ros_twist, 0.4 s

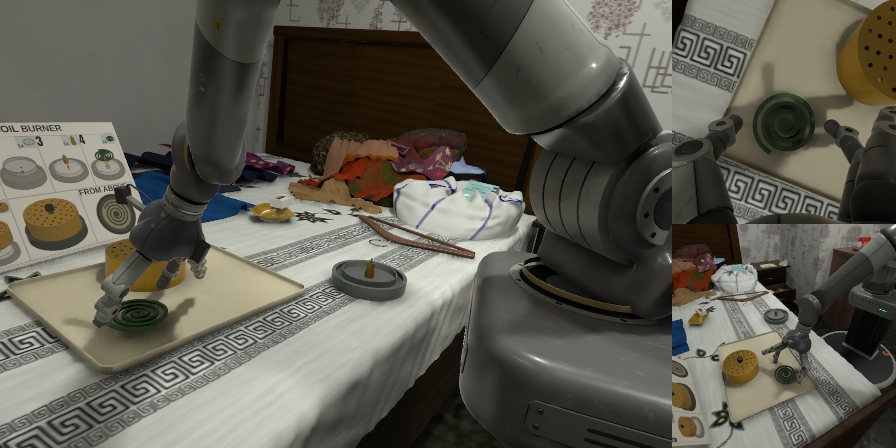R 662 -50 64, 44 0 -90, 4 -100 2, 113, tips 0 -69 176, 30 122 159, 0 67 178, -30 125 157. Base. Camera 181 500 413, 28 -92 -28, -94 -32 12

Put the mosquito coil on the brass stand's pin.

twist: {linear: {x: 0.000, y: -0.001, z: -0.055}, angular: {x: 0.00, y: 0.00, z: 0.00}}
gripper: {position: 0.113}
thumb: {thumb_x: 0.000, thumb_y: 0.000, thumb_z: 0.000}
index: {index_x: 0.000, index_y: 0.000, index_z: 0.000}
middle: {middle_x: 0.000, middle_y: 0.000, middle_z: 0.000}
ring: {ring_x: 0.000, ring_y: 0.000, ring_z: 0.000}
cmd_vel: {linear: {x: 0.000, y: 0.000}, angular: {z: 0.000}}
